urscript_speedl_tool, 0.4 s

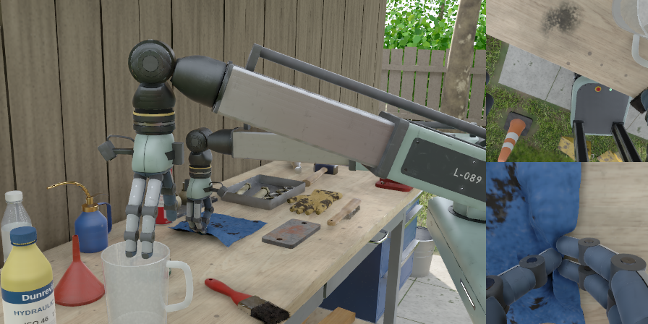R -108 507 1356, 0 100 0, -46 0 -89, 0, tips 0 -13 143, 12 -1 145, -12 -1 145. L -125 280 746, 0 100 0, 17 0 99, 126, tips 0 75 145, 12 -74 147, -12 -74 147. Camera 540, 0 23 97, 100 -2 0

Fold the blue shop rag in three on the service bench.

speedl(in_tool([0.000, -0.091, -0.042, 0.00, 0.00, 0.00]), a=5) # right
rq_move(255) # right
set_thumb([0.000, 0.000, 0.000]) # right
set_index([0.000, 0.000, 0.000]) # right
set_middle([0.000, 0.000, 0.000]) # right
speedl(in_tool([0.000, 0.000, 0.000, 0.00, 0.00, 0.00]), a=5) # left
rq_move(0) # left
set_thumb([0.000, 0.000, 0.000]) # left
set_index([0.000, 0.000, 0.000]) # left
set_middle([0.000, 0.000, 0.000]) # left
